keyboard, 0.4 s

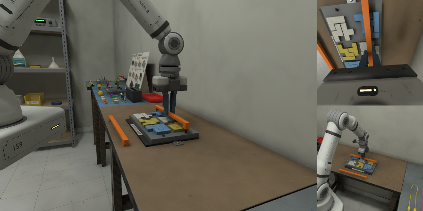R 40 163 628, 1 100 -1, 93 -1 37, 13. Camera 221, 0 22 98, 100 -2 0

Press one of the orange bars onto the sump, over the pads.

> f10 x12
